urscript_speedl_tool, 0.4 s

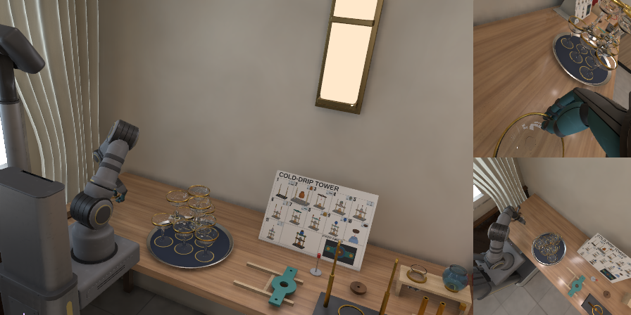R -440 883 1539, -29 90 33, 83 41 -38, 2, tips 12 32 105, 18 46 106, 4 47 105. Base. Camera 977, 3 39 92, 100 -8 0

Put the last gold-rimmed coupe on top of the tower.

speedl(in_tool([0.014, -0.004, -0.087, 0.26, 0.04, 0.08]), a=5)
rq_move(255)
set_thumb([0.002, 0.032, -0.008])
set_index([-0.002, -0.008, -0.006])
set_middle([0.000, -0.009, -0.002])
set_base([0.000, 0.000, 0.000])
